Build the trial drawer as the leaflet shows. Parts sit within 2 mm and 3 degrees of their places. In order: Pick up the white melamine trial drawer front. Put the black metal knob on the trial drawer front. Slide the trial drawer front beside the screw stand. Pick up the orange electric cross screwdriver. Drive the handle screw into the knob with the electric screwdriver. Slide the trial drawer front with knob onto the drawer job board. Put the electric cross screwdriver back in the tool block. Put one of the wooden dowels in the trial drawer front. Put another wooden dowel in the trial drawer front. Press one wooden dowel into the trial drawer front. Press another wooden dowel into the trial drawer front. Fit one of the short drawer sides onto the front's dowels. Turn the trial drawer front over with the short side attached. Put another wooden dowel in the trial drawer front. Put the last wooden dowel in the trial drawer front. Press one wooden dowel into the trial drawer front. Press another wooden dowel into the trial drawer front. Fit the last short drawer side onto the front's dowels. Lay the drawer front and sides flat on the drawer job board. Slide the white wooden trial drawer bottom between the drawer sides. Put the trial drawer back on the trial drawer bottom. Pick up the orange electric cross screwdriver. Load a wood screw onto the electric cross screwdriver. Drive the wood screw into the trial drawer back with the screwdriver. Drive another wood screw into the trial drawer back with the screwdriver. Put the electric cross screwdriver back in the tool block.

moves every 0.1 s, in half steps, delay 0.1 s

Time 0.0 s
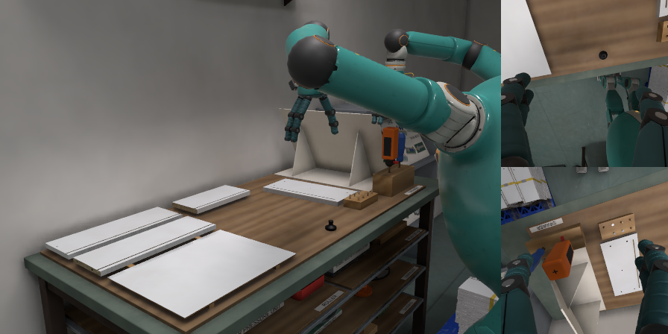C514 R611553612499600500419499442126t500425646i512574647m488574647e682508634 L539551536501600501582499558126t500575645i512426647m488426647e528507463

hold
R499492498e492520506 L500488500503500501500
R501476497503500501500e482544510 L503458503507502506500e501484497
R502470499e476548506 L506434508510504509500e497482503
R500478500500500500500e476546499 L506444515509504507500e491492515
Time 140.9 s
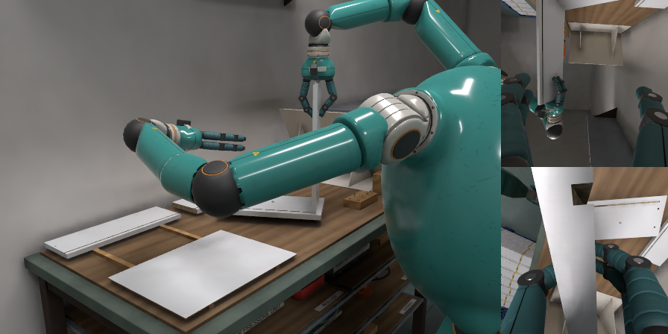C514 R544542564499600501404499528005t500490644i512512646m488512646e615474587 L478553533564518574424500566126t500575645i512426646m488426646e485557432

R461498449500558500500e454506471
R455498455498558499500e451510469
R453498458498558499500e451514469
R451498462497556501500e453512466
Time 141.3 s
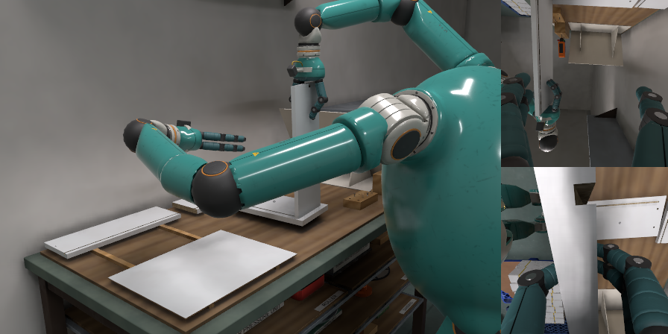C514 R536541553501600500426500567005t500490644i512512646m488512646e604475580 L478553534564518574424500566126t500575645i512426646m488426646e485557432

R447498468499558502500e451518469
R444496476499558502500 Le503506502
R443498485497556501500
R443500492498554499500 L500506500500500500500
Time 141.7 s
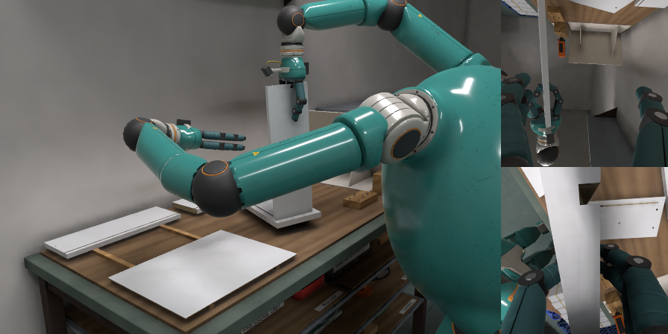C514 R524541546500600499461501592005t500490644i512512646m488512646e594478572 L477553534564518574424500565126t500575645i512426646m488426646e485557432

R444498498500552500500e457530468
R447498502499552502500e461534473 L500500500
R453496515496550502500
R461492532493548503500
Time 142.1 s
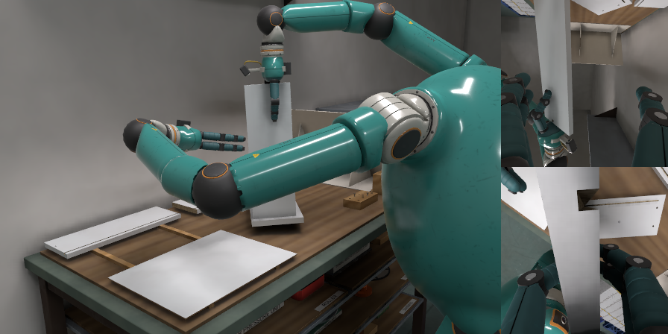C514 R512541545500600498501502600005t500490644i512512646m488512646e584485564 L477553534564518574424500565126t500575645i512426646m488426646e486558432

R468488546491546504500 L510498511
R475488550488544504500 L528508534
R484492537491534504500 L531510536
R494496517496516502500 L517506518
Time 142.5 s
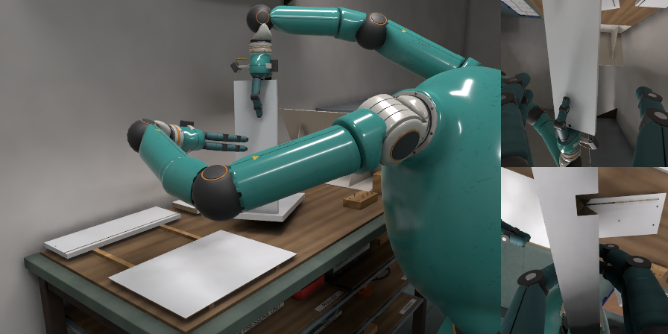C514 R504538553497600491536510593005t500490644i512512646m488512646e580491564 L480554537564518574424500566126t500575645i512426646m488426646e485559433

hold
L498500499
hold
hold
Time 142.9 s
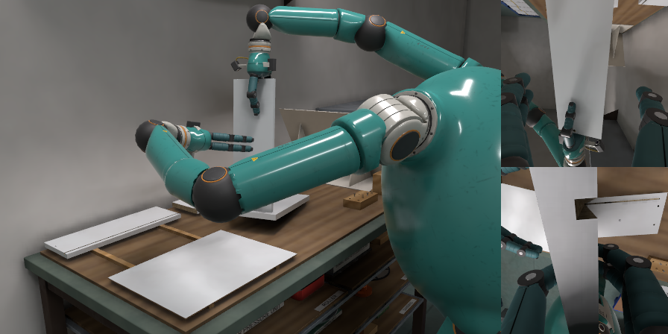C514 R503538555495599489542512590005t500490644i512512646m488512646e580491565 L482555539564518574424500565126t500575645i512426646m488426646e485560434

R498496518496516502500 L519506522
R496494536492532505500 L539510544
R496492543492538505500 L545512552
R498494537492532505500 L540512549
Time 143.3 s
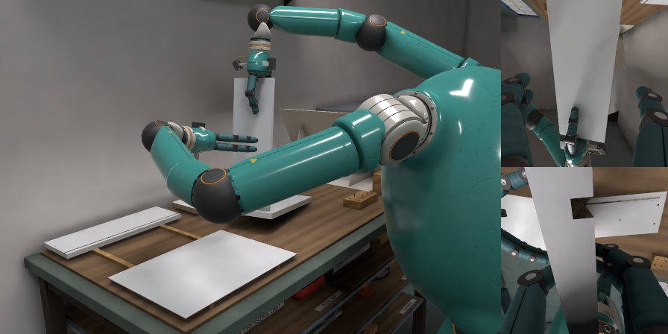C514 R503537558492599487552515584005t500489644i512512646m488512646e581491568 L486556544564518574425500566126t500575645i512426646m488426646e485561436

R500498519496518502500 L525506528
R501500506 L509502508
R500500500500502500500
hold
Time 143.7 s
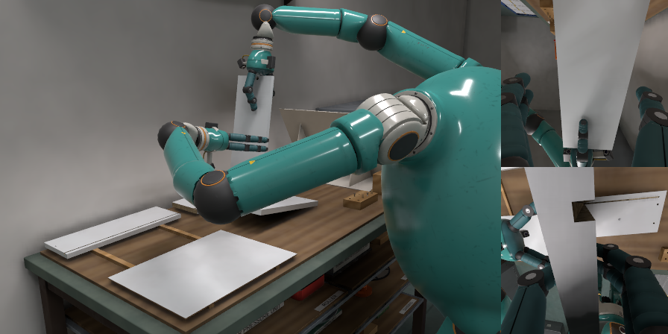C514 R502536563488598486564518575005t500489644i512512646m488512646e583491571 L492557550564518574424500566126t500575645i512426646m488426646e485563440

hold
hold
hold
hold
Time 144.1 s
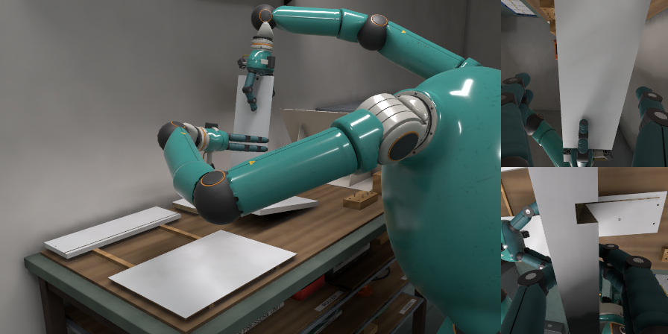C514 R502536563488598486564519574005t500489644i512512646m488512646e583491571 L492557550564518574424500565126t500575645i512426646m488426646e485563440

hold
hold
hold
hold
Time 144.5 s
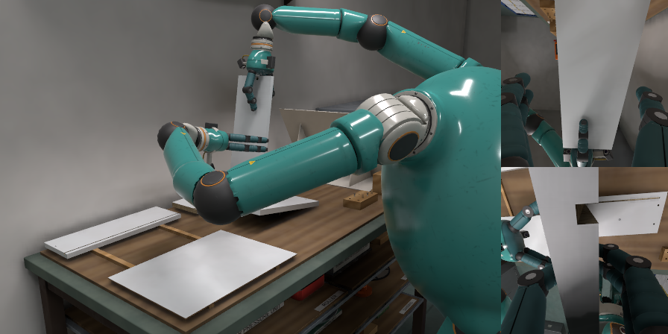C514 R502536563488598486564519574005t500489644i512512646m488512646e583491571 L492557550564518574424500565126t500575645i512426646m488426646e485563440

hold
hold
hold
hold
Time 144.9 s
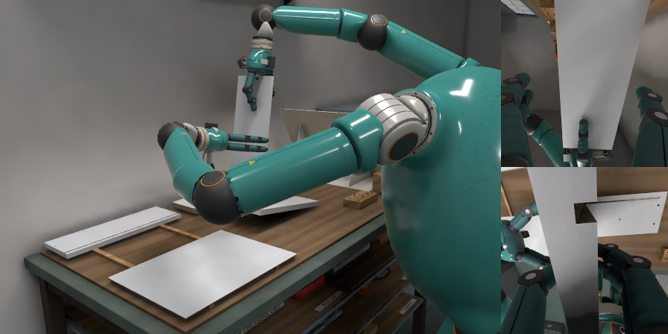C514 R502536563488598486564519574005t500489644i512512646m488512646e583491571 L492557550564518574424500565126t500575645i512426646m488426646e485563440

hold
L502502523503498499500
L506502542504498498500
L513504544504498498500
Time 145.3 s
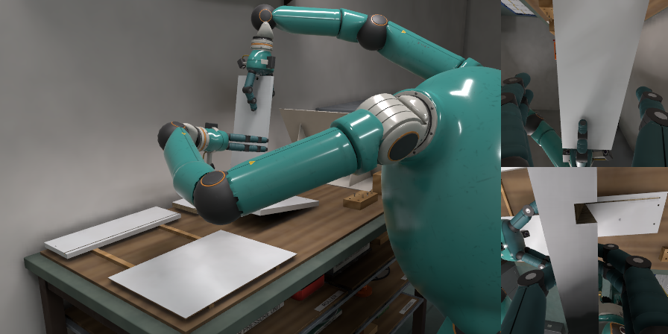C514 R502536563488598486564518574005t500489644i512512646m488512646e583491571 L492558552564518575424500565126t500575645i512426646m488426646e485564441

R502500501 L516506534
L521504527
L521504523
L512504515
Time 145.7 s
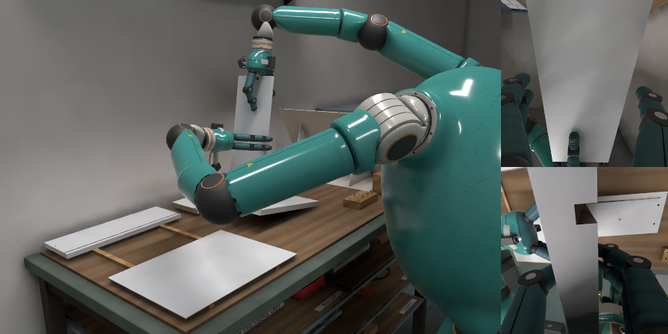C514 R502536563488598486564518574005t500489644i512512646m488512646e583490571 L495558560564516576424500565126t500575645i512426646m488426646e485566447

hold
L500500500
Lt500496500i500504500m500505500
Lt500495500i500505500
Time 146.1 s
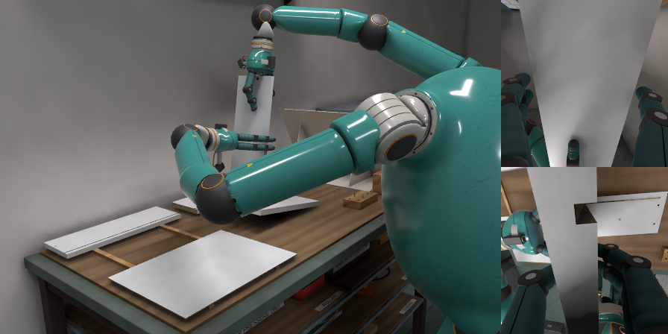C514 R502536563488598486564519574005t500489644i512512646m488512646e583490571 L497559562564516576424499564126t500575645i512426646m488426646e485566449

Lt500495500i500505500m500505500
Lt500496500i500505500m500505500
Lt500496500i500505500m500505500
Li500505500m500505500
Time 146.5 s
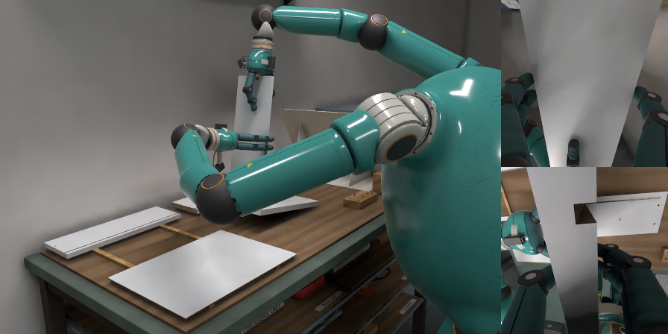C514 R502536563488598486564519574005t500489644i512512646m488512646e583490571 L497559562564516576423499564120t500570646i512432647m488432647e485566449

Lt500497500i500504500m500504500
Lt500501500i500500499m500501500
Rt500529482i500474486 Lt500486503i500510502m500510502
Lt500470503i500522503m500522503
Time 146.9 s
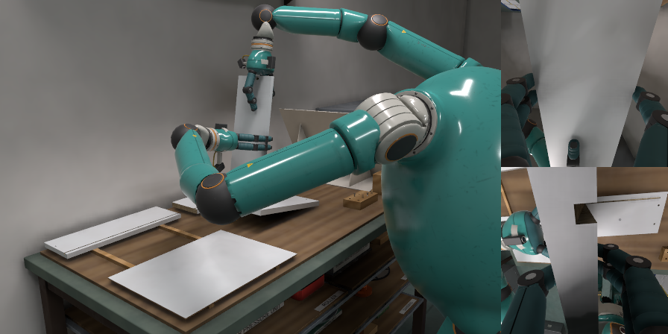C514 R502536563488598486564519574005t500489644i512512646m488512646e583490571 L497559562564516576423499564115t500568645i512436646m488436647e485566449

Lt500458501i500532502m500532502
Lt500460501i500531502
Lt500459499i500533501m500533501
hold
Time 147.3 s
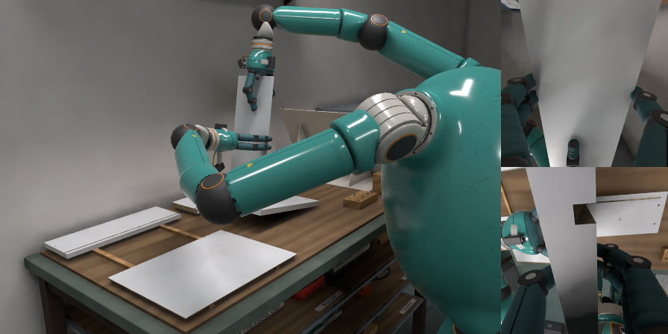C514 R502536563488598486564519574005t500489644i512512646m488512646e583490571 L497559562563516576423499564110t500565646i512437647m488437647e485566449

hold
hold
hold
hold
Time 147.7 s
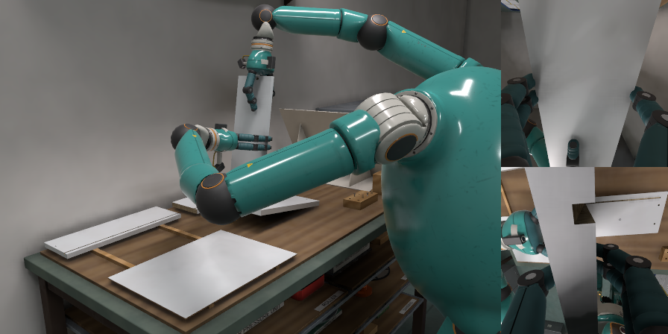C514 R502536563488598486564519574005t500489644i512512646m488512646e583490571 L497559562563516576423500564110t500564646i512437647m488437647e485566449

hold
Rt500520490i500482492m500483493
Rt500505498i500496499m500496499
Rt500499500i500501500m500501500
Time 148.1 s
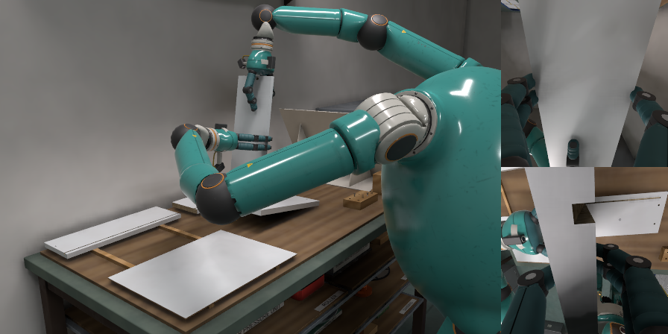C514 R502536563488598486564519574005t500489644i512512646m488512646e583490571 L497559562563516576423500564110t500564646i512437647m488437647e485566449

Rt500498500i500502500m500502500
R500502500t500497500i500503500m500503500
Rt500495500i500505500m500505500
Rt500490500i500509500m500509500
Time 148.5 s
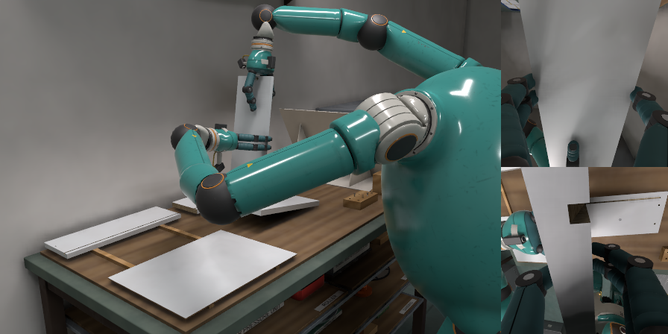C514 R502536563488598486564519574011t500486645i512514647m488514647e583490571 L497559562563516576423500564110t500564646i512437647m488437647e485566448

hold
Rm500505500
hold
R509498494
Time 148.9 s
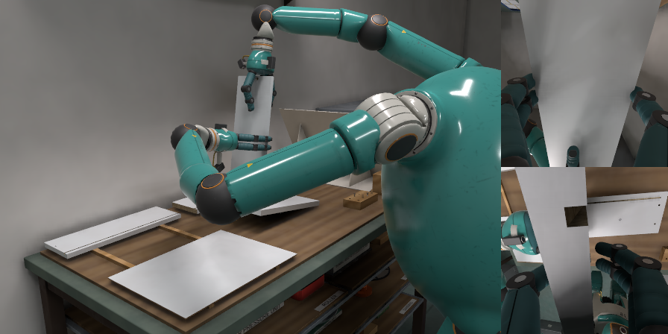C514 R502536563488598486564519574028t500477645i512522647m488522647e583490571 L497559562563516576423500564110t500564646i512437647m488437647e485566448

R534496472
R560492450
R576490440
R582490434t500501500i500498500m500498500
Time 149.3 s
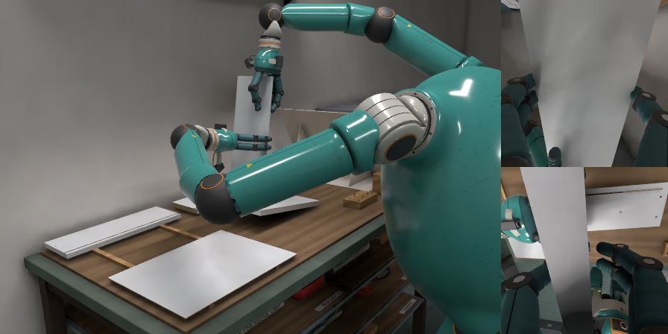C514 R509536558488598486564519574029t500476645i512523647m488523647e591484575 L497559562564516576423500564110t500564646i512437647m488437647e485566448

R581496454507484500500t500504500i500495500m500495500
R578500486514462500500
R570504516520448498500t500504500i500495500m500495500
R561508534523442498500t500504500i500496500m500496500e540488523
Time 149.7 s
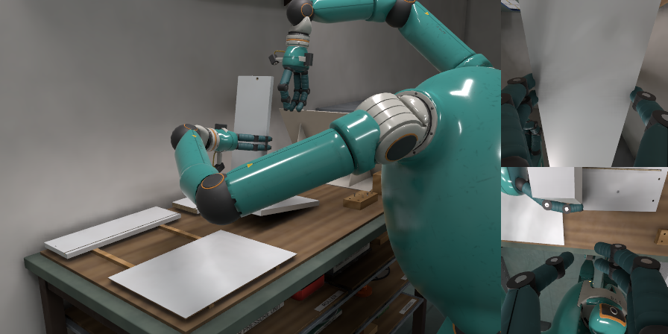C514 R527535548488599490554514583023t500479645i512519647m488519647e604475580 L497559562563516576423499564110t500564646i512437647m488437647e485567448

R555510540524438496500t500500501i500499500m500499500e538492522
R554508542524438496500t500503499i500497499m500497499
R556512543523438493500t500501500i500499500m500499500
R556508543524438492500t500504499i500497499m500497499
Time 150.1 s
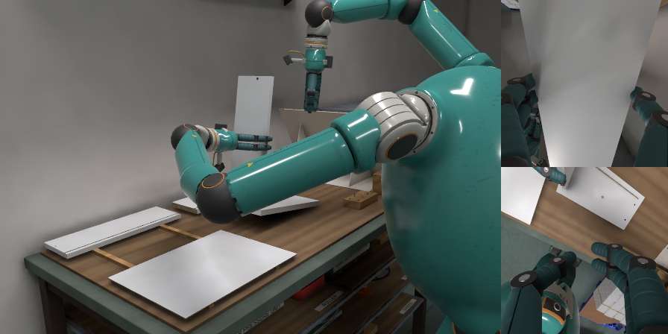C514 R540537557491600504511497599018t500481646i512516647m488516647e613474586 L497559562563515576423500564110t500564646i512437647m488437647e485566449

R556510543523438491500t500505499i500496499m500496499
R554512542521438490500t500499500i500501500m500501500e542504524
R552522545519438486500t500499501i500501501m500501501e537508524
R548530544517438480500t500499501
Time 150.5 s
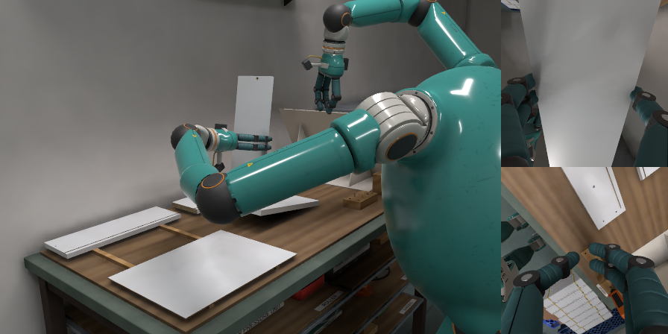C514 R552539567492598518464480591011t500485644i512513646m488513646e622475592 L497559562563516576423500564110t500564646i512437647m488437647e485566449

R545540545515440476500
R542544546512440474500
R542548546509438475500
R542550546507440474500
